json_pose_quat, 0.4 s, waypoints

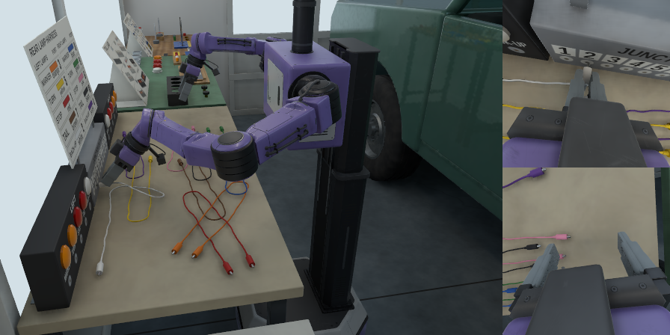R 399 -410 121, 42 0 -91, 0 -100 0, 94. L 634 121 51, 67 1 -74, 0 -100 0, 12. Base. Camera 423 1214 626, -16 -87 -46, -98 18 0
{"right": {"position": [0.399, -0.410, 0.121], "rotation": [0.002, -0.976, 0.001, -0.217], "gripper": 0.094}, "left": {"position": [0.634, 0.121, 0.051], "rotation": [0.003, -0.934, -0.001, -0.358], "gripper": 0.012}, "base": [0.000, 0.000, 0.000]}

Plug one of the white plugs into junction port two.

{"right": {"position": [0.400, -0.410, 0.120]}, "left": {"position": [0.643, 0.121, 0.050], "rotation": [0.003, -0.933, -0.001, -0.361], "gripper": 0.000}}
